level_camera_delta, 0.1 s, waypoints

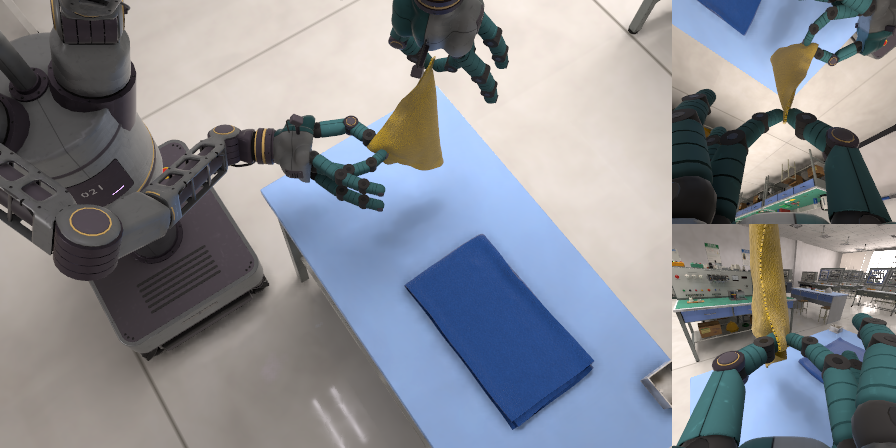R 30 1320 716, 100 1 -5, -5 -6 -100, 0, tips 0 -14 233, 37 124 232, 0 14 235, -37 124 232. L 138 1046 757, 6 98 16, -94 1 34, 0, tips 0 17 232, 37 -124 232, 0 -11 235, -37 -124 232. Camera 2396, -4 93 37, 100 5 0

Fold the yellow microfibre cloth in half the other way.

R470490495495488520500t500518491i500500500m500473487r500501500 L510515525489514500500t500483492i500499500m500528486r500499500
